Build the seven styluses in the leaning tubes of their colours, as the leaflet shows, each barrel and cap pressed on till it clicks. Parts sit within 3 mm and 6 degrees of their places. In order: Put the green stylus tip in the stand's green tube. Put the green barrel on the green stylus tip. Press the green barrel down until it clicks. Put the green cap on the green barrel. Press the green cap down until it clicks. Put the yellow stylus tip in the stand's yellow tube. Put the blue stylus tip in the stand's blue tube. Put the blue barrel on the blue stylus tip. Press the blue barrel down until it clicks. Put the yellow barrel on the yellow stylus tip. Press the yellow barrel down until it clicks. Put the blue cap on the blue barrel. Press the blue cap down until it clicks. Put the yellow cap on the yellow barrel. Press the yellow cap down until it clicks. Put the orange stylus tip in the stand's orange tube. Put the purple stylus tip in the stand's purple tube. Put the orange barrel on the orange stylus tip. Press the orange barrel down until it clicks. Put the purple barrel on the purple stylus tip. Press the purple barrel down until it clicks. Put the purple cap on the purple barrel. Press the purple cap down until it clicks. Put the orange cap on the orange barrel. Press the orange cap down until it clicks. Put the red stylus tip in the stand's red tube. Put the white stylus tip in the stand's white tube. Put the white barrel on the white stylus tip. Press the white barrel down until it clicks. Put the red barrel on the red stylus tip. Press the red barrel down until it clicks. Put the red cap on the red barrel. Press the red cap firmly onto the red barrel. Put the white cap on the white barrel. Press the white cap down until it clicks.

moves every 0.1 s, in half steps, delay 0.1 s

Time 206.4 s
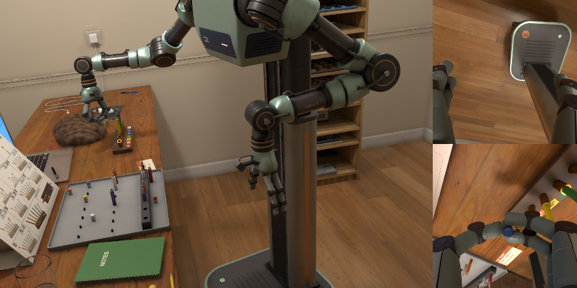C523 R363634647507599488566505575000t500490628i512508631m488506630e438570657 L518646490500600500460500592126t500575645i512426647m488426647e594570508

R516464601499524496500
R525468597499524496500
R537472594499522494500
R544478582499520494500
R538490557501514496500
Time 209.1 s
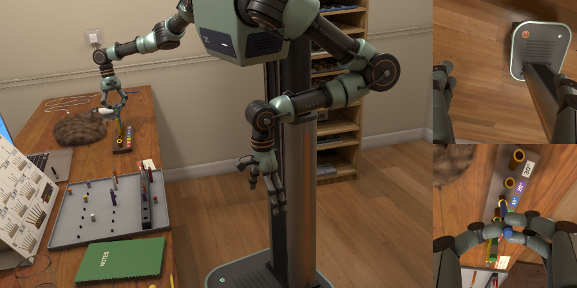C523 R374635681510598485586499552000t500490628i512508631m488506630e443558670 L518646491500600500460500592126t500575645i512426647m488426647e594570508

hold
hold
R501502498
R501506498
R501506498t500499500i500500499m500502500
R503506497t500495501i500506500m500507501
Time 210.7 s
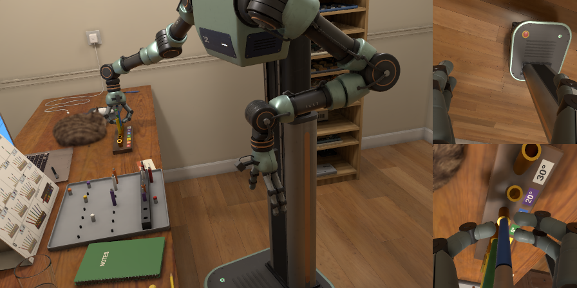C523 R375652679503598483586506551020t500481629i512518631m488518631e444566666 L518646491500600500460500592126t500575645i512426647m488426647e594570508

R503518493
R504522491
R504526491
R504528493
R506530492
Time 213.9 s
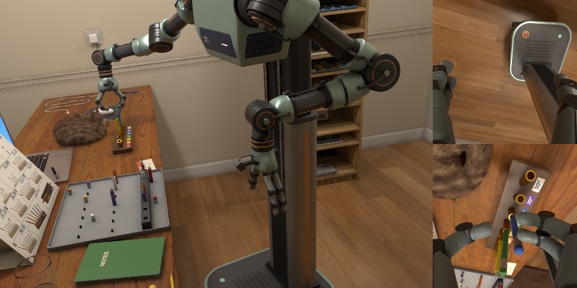C523 R368636685503598483586506551028t500477629i512522631m488522631e437559665 L518646491500600500460500592126t500575645i512426647m488426647e594570508

R500464502
R502462483
R504462458502498501500t500505500i500496500m500496500
R505474425502494501500t500506500i500495500m500495500
R507486400502494501500i500495500m500495500
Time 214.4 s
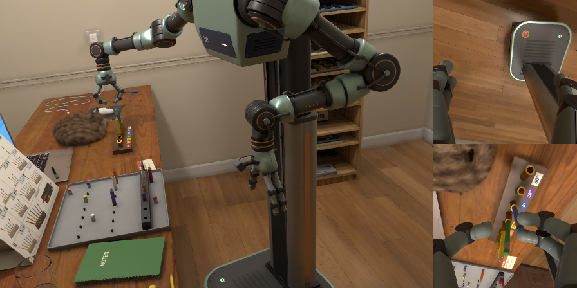C523 R367628682503599484586506551027t500477629i512522631m488522631e441555671 L518646491500600500460500592126t500575645i512426647m488426647e594570508

R507496389502494501500t500500499i500499500m500499500
R507500389502494501500t500501499i500498499m500498499
R505502390500492500500t500498501i500499500m500499500
R505504390500492500500t500501500i500498499m500497499
R505506390502492501500t500501501i500499500m500499500
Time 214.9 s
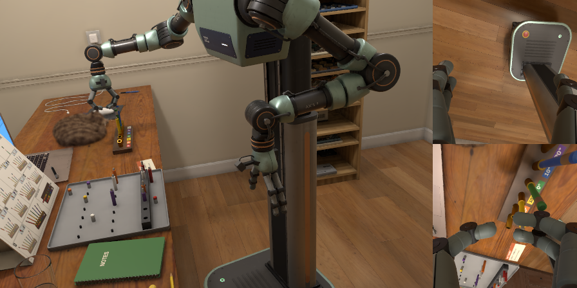C523 R369627654503599487582505557018t500482629i512517630m488517630e446560671 L518646490500600500460500592126t500575645i512426647m488426647e594570508

R506508388505492503500t500502500i500499500m500499500
R506508388504492501500t500500501i500501500
R506508388502494501500t500501500i500500501
R507510391502494501500
R507512389504492501500
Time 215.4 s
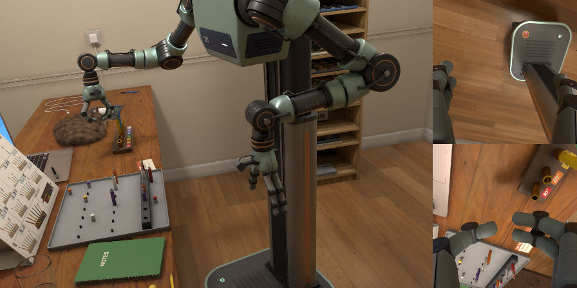C523 R370629624502599490578505563016t500482630i512516630m488516630e444577655 L518646490500600500460500592126t500575645i512426647m488426647e594570508

R505512390504490501500
R505512392502492501500
R508514393504492501500
R508514393504492501500
R508514393502492501500
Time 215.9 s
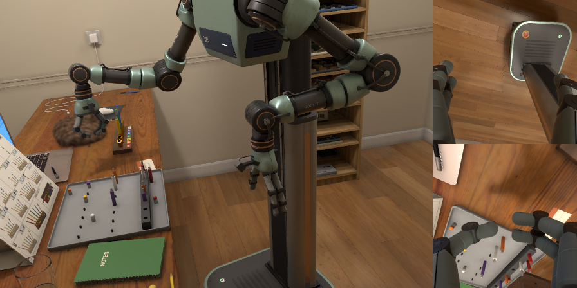C523 R371633595502600494573503569016t500483629i512516631m488515630e443590627 L518646490500600500460500592126t500575645i512426647m488426647e594570508

R507516391503492503500
R505516392505494503500
R506516394504494501500
R508518393502492501500
R506520396502494501500
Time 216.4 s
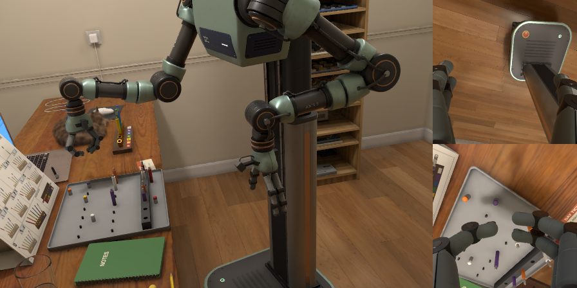C523 R373638565501600497568501573016t500483629i512516631m488515630e444591598 L518646490500600500460500592126t500575645i512426647m488426647e594570508

R507520398502494501500
R505520408502494501500
R504520431
R504516458500498502500
R504508481
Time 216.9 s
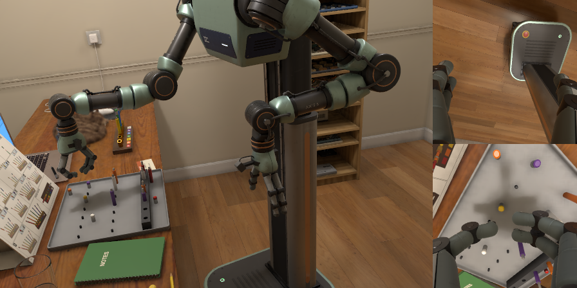C523 R374644540501600500564499577016t500483629i512516631m488515630e443584579 L518646490500600500460500592126t500575645i512426647m488426647e594570508

hold
R500498502
hold
hold
hold
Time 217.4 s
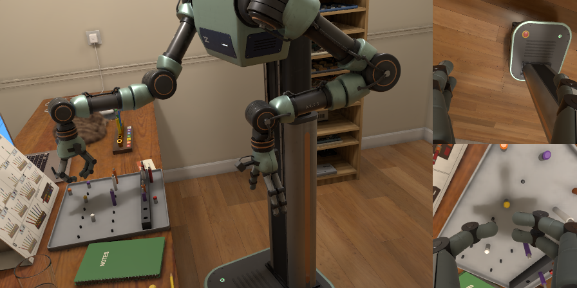C523 R374645537500600500563500577016t500483629i512516631m488515630e443583577 L518646490500600500460500592126t500575645i512426647m488426647e594570508

R501498504
R499498504
hold
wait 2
R502514501
R502532501
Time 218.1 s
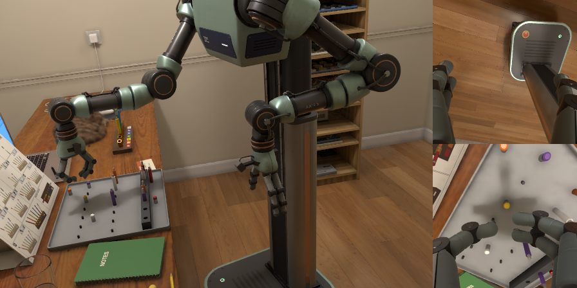C523 R374645538500600500563500577016t500483629i512516631m488515630e443583577 L518646490500600500460500592126t500575645i512426647m488426647e594570508

R503548503
R501556504
R500558502
R500556502
R502546501
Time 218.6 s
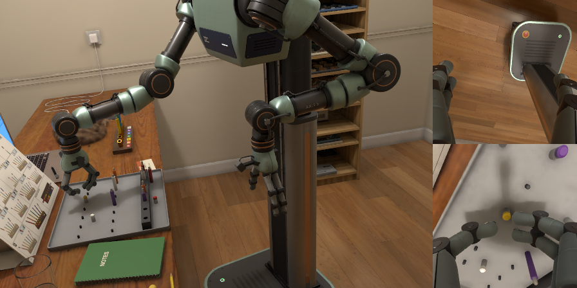C523 R374658538500600500563500577016t500483629i512516631m488515630e440582578 L518646490500600500460500592126t500575645i512426647m488426647e594570508

R502534501
R502520501
hold
hold
Rt500504500i500495499m500496500
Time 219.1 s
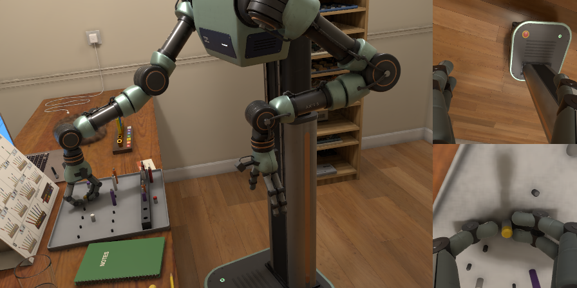C523 R374666538500600500563500577016t500483629i512516631m488515630e437579577 L518646490500600500460500592126t500575645i512426647m488426647e594570508

Rt500505500m500495500
Ri500495500
Rt500504500i500495500m500495500
Rt500503500i500495500m500495500
Rt500503500i500495500m500495500
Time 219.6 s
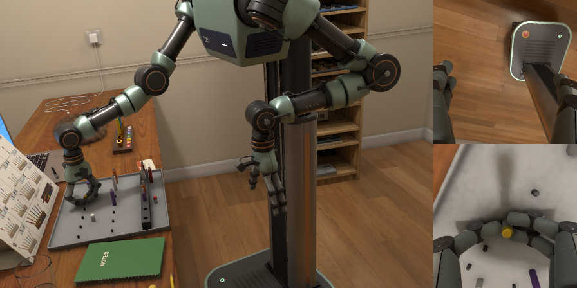C523 R374666538500600500563500577005t500488629i512510631m488510631e437580577 L518646490500600500460500592126t500575645i512426647m488426647e594570508

Rt500498500i500495500m500501500
Rt500500499i500500499m500499499
Rt500503497i500499498m500498498
Rt500504498i500501499
Ri500499500m500497499
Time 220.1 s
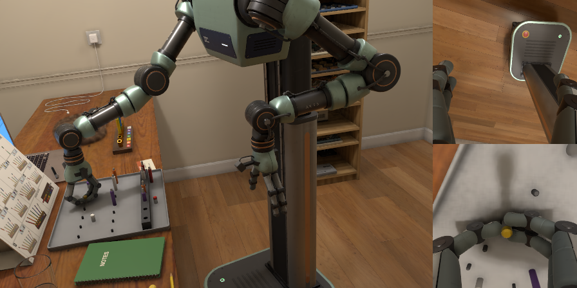C523 R374666538500600500563500577002t500489629i512507630m488509630e437580577 L518646490500600500460500592126t500575645i512426647m488426647e594570508

Ri500499500
Ri500498499
hold
hold
R500480500
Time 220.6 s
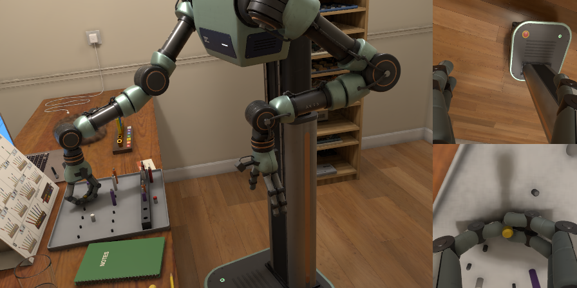C523 R374666538500600500563500577001t500490629i512507630m488508631e437580577 L518646490500600500460500592126t500575645i512426647m488426647e594570508

R501462504
R504446526502500500500
R506438552504500499500t500503499m500497499
R506438577506500499500i500498499
R506444593508500498500t500504498i500497499m500496498
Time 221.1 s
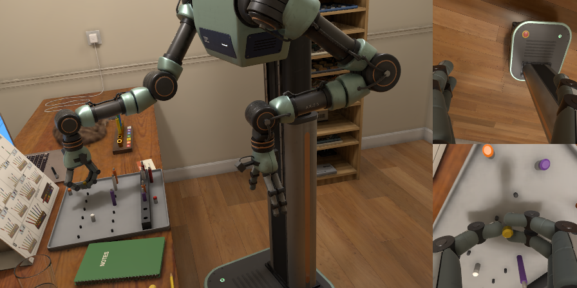C523 R375654545500600501563499577001t500490629i512507630m488508631e443585581 L518646490500600500460500592126t500575645i512426647m488426647e594570508

R507452601508500498500
R506458603508500498500
R506462603508500498500
R506462605508500498500
R508466605508500498500
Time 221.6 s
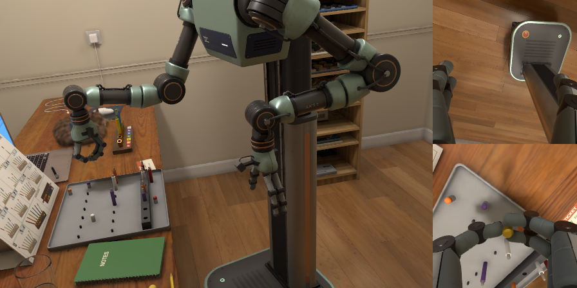C523 R376643572501600508563493577000t500490629i512507630m488508630e448593597 L518646490500600500460500592126t500575645i512426647m488426647e594570508

R509466607508500498500
R508468605508500498500
R506470605508500500500
R507470607508500500500t500502499i500498499m500497499
R507472607506500501500
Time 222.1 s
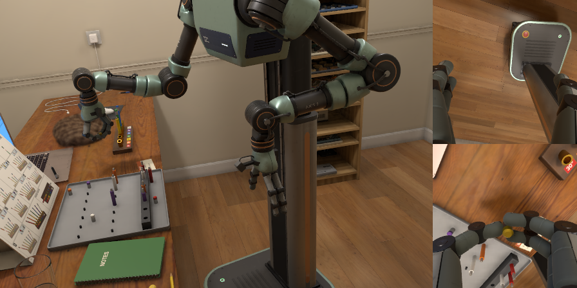C523 R378634601501599515563488576000t500490629i512507630m488508630e448594620 L518646490500600500460500592126t500575645i512426647m488426647e594570508

R507474607506500501500
R506474605506500501500
R505474608506500499500
R506478605504500499500
R506480601504500501500
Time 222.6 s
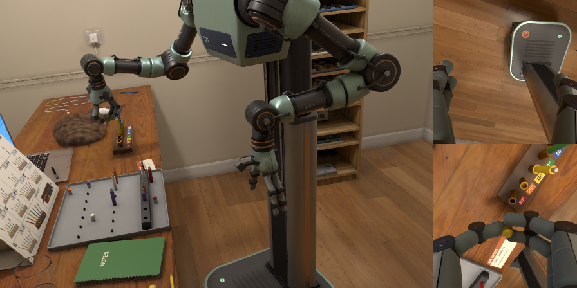C523 R379628630501598520563484576000t500490629i512507630m488508631e449584649 L518646490500600500460500592126t500575645i512426647m488426647e594570508

R507480597504500501500
R505486575
R504492550502500501500
R501496522
hold
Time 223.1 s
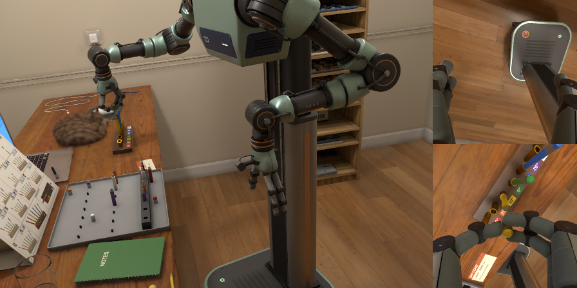C523 R380625650500597523563482575000t500490629i512507630m488508631e451564671 L518646491500600500460500592126t500575645i512426647m488426647e594570508

hold
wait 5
R501498498
hold
hold
R502498500
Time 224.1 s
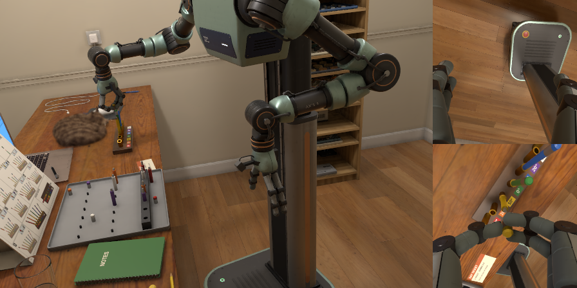C523 R380625650500597523563482575000t500490629i512507630m488508631e451564671 L518646490500600500460500592126t500575645i512426647m488426647e594570508

R502504500498500500500
R502512501496500499500
R501520506494500499500
R499526506494500499500
R499528506496500499500
R501524504
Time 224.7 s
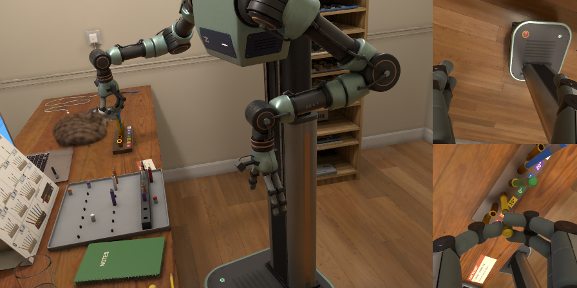C523 R380629651501598519563485576000t500490629i512507630m488508631e452564672 L518646490500600500460500592126t500575645i512426647m488426647e594570508

R501518504498500500500
R500514502
R502512501500500500500
R502508500
R500504500
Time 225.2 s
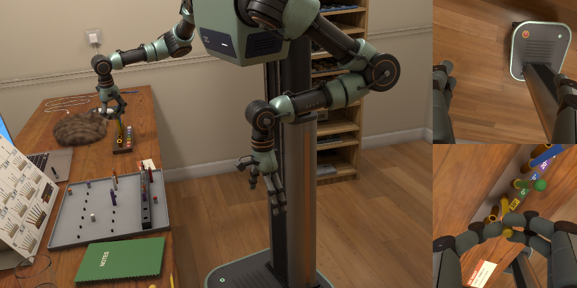C523 R380635652501598518563486576000t500490629i512507630m488508631e453567670 L518646490500600500460500592126t500575645i512426647m488426647e594570508

R500502500
hold
hold
hold
R502500500
R502504500
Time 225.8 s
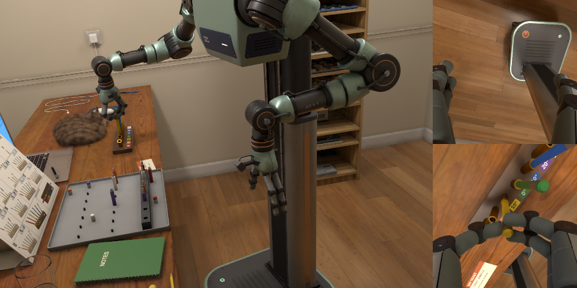C523 R379636653501598518563486576000t500490629i512507630m488508631e453568669 L518646490500600500460500592126t500575645i512426647m488426647e594570508

R502506500t500500499i500502500m500500499
R500508502t500494501i500507501m500506500
R500512502t500491501i500511501m500510500
R501518504499500502500t500491501i500511501m500510501
R501526504499498504500t500495500
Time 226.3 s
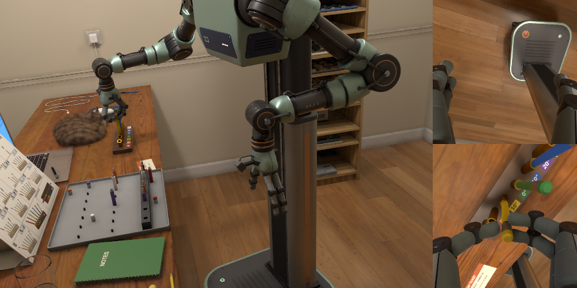C523 R379638653501598518563486576012t500484629i512514630m488513630e453569668 L518646490500600500460500592126t500575645i512426647m488426647e594570508

R504534507499498506500t500498500i500503500m500503500
R504542507
R502544508499500504500
R499540506
R499532506
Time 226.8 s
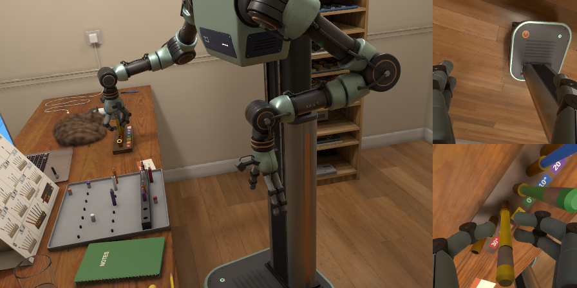C523 R380649655497599517563489577020t500481629i512518631m488518631e456573666 L518646490500600500460500592126t500575645i512426647m488426647e594570508

R499524504
R501520504
R503518505
R502524508
R500526508
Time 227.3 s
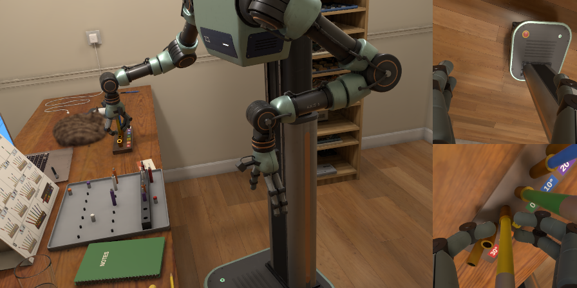C523 R379653656496598517563489577020t500481629i512518631m488518631e456576663 L519646490500600500460500592126t500575645i512426647m488426647e594570508

R502530510
hold
R504528509
R505516505
R505504503
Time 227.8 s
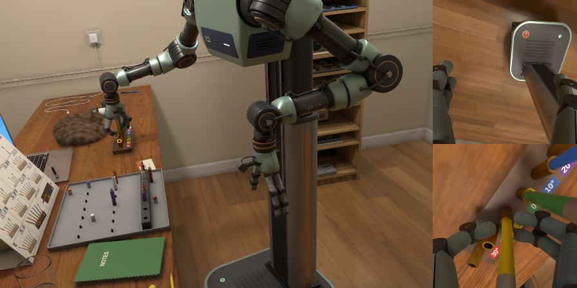C523 R379653656495598517563490577020t500481629i512518631m488518631e456577663 L519646490500600500460499592126t500575645i512426647m488426647e594570508

R504494501
R503482497
R504454491
R507430484
R512436483
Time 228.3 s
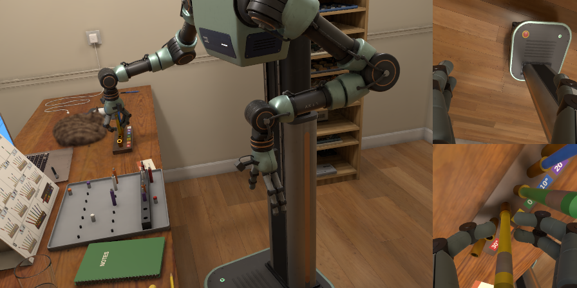C523 R379647655496598517563489577020t500481629i512518631m488518631e456573666 L518646491500600500460500592126t500575645i512426647m488426647e594570508

R517456484
R518468488
R517472494
R509482504
R501490512
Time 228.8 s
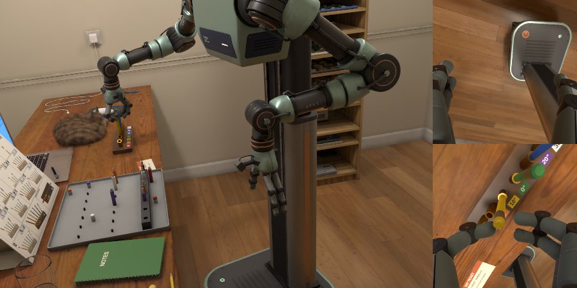C523 R383636652496598517563489577020t500481629i512518631m488518631e456563674 L518646490500600500460500592126t500575645i512426647m488426647e594570508

R499494513
R498496511
R500498502
R503500493
R504502489
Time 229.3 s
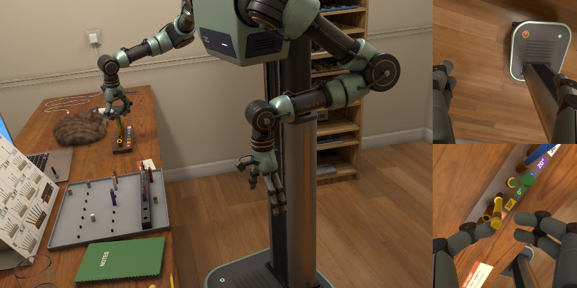C523 R383635654497599517563489577020t500481629i512518631m488518631e455559676 L518646490500600500460500592126t500575645i512426647m488426647e594570508

R503500487
hold
hold
hold
R503492493
R504484491
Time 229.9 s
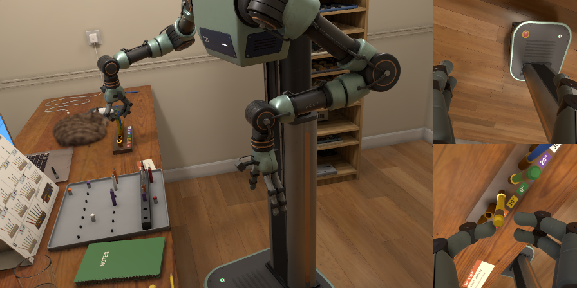C523 R383636652497599517563489577020t500481629i512518631m488518631e456561675 L518646490500600500460500592126t500575645i512426647m488426647e594570508

R504472491
R502466489
R494468473500492498500
R483470455499482496500t500502500
R478478431499472494500t500504499i500498499m500498499
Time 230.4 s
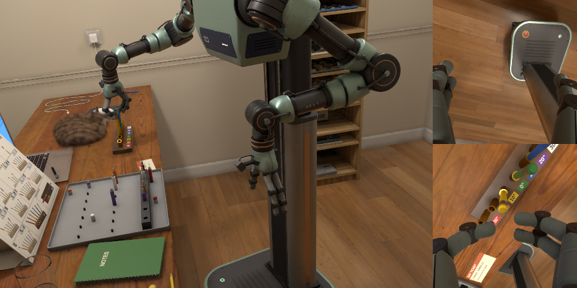C523 R383629649497599517562489578020t500481629i512518631m488518631e454558676 L518646491500600500460500592126t500575645i512426647m488426647e594570508

R478484415499466494500t500502500i500498500m500498500
R482492408499464494500t500502499
R488496413499464494500t500503499i500498499m500498499
R494502415497464495500t500504499i500497499m500497499
R499508418497464495500t500499501i500499500m500500501
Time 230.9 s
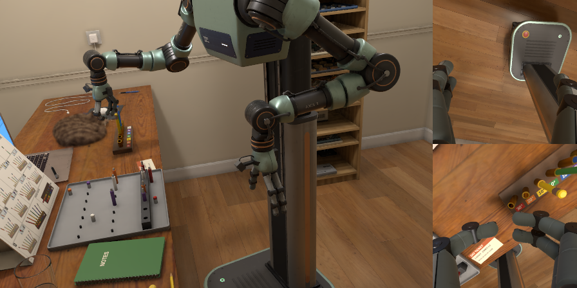C523 R378626627498599514534488593015t500484629i512516630m488516630e449580655 L518646490500600500460500592126t500575645i512426647m488426647e594570508

R503512419497464495500i500500501m500501501
R508514420495464495500i500501501
R512516421495464495500
R515518425495464497500
R519522426495464497500
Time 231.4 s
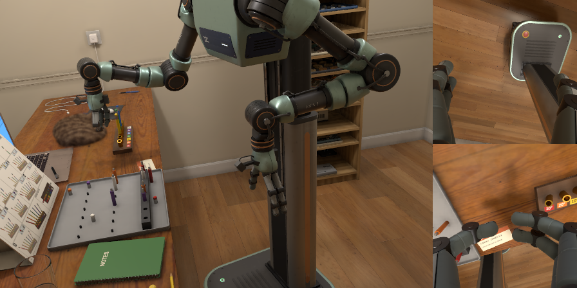C523 R379630605499600509500491600015t500483630i512516630m488516631e449591633 L518646490500600500460500592126t500575645i512426647m488426647e594570508

R523526425495464497500
R527530424493464497500
R532532427493464497500
R539534431493466497500
R542536435493468497500
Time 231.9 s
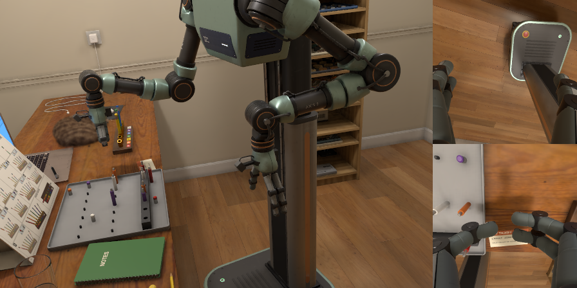C523 R385637585499600504467496594016t500483630i512516630m488516631e456598614 L518646490500600500460500592126t500575645i512426647m488426647e594570508

R534534453496474499500
R522526472496482501500
R512514489
R504504499
hold
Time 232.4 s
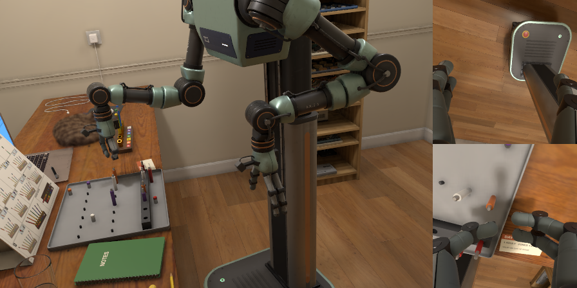C523 R393645574500600500448500586016t500483630i512516630m488516631e464600605 L518646490500600500460500592126t500575645i512426647m488426647e594570508

hold
hold
hold
B498503503
B491513510
B482525520
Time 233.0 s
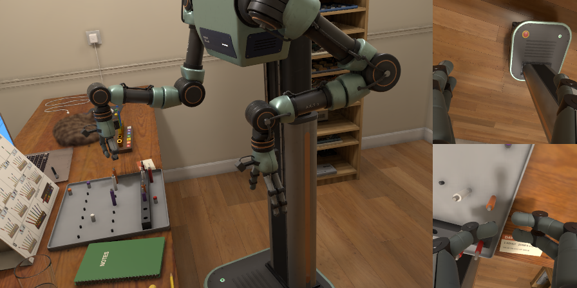C523 R393645573500600500448500586016t500483630i512516630m488516631e464600605 L519646490500600500460500592126t500575645i512426647m488426647e594570508

B474536528
B469544534
B467546536
B470542534
B476534527
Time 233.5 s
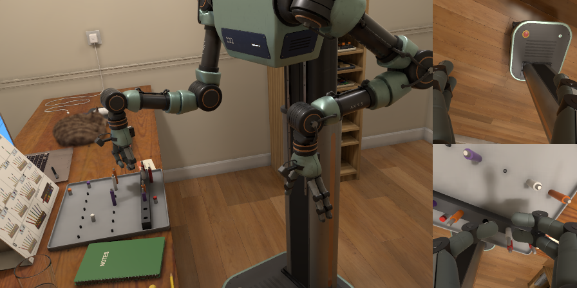C523 R414645547500600500440500580016t500483630i512516630m488516631e481600587 L548646478500600500450500587126t500575645i512426647m488426647e620570504

B483524519
B493509509
hold
hold
hold
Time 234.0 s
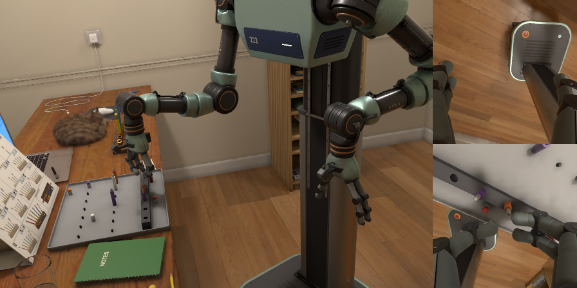C523 R426645535500600500435500576016t500483630i512516630m488516631e490600578 L564646474499600500445499584126t500575645i512426647m488426647e634570505

hold
hold
hold
hold
hold
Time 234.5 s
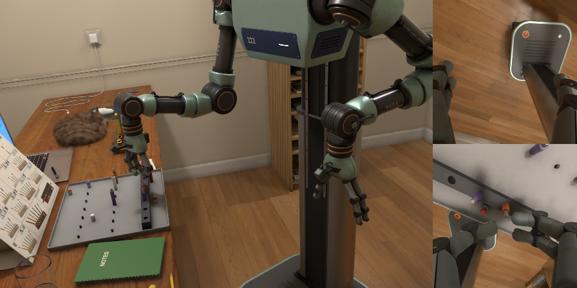C523 R425645535500600500435500576016t500483630i512516630m488516631e490600578 L563646473500600500445500584126t500575645i512426647m488426647e634570504

hold
R502512500
R504526499
R504540499
R500546500
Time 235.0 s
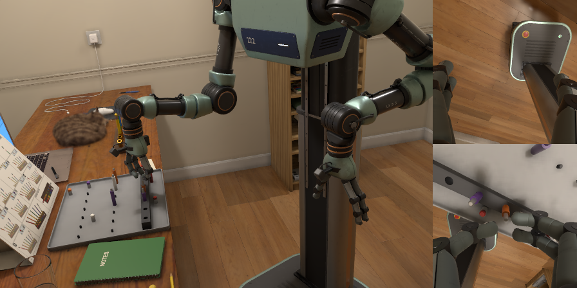C523 R425648535500600500435500576016t500483630i512516630m488516631e491600578 L563646474500600500445500584126t500575645i512426647m488426647e634570504

R500542502
R500532502
R502516501
hold
hold
